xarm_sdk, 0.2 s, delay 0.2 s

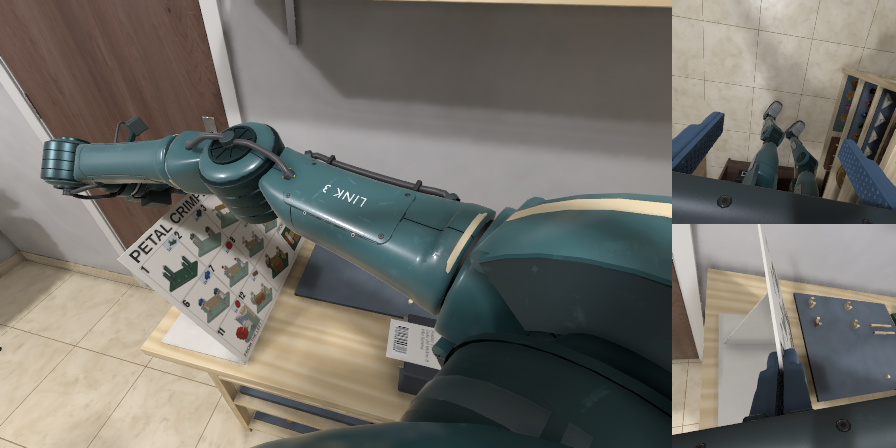R 638 -195 250, 10 -78 -62, -72 -49 50, 3. L 360 329 298, 0 0 -100, 49 -87 0, 110. Base. Head -42 41. Camera 92 -56 594, 56 -51 -66, -67 -74 0
right.set_servo_cartesian([638.0, -194.7, 250.4, 141.2, -37.7, -29.6])
right.set_gripper_position(22)
left.set_servo_cartesian([359.8, 329.1, 298.4, 179.9, -0.2, 29.2])
left.set_gripper_position(850)
base.move(0.0, 0.0, 0.0)
head.move(-42.0, 41.0)

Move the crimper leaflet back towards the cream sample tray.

right.set_servo_cartesian([638.6, -193.9, 279.8, 141.6, -37.7, -29.7])
right.set_gripper_position(26)
left.set_servo_cartesian([359.8, 329.0, 298.4, 179.9, -0.2, 29.2])
base.move(0.0, -0.1, 0.0)
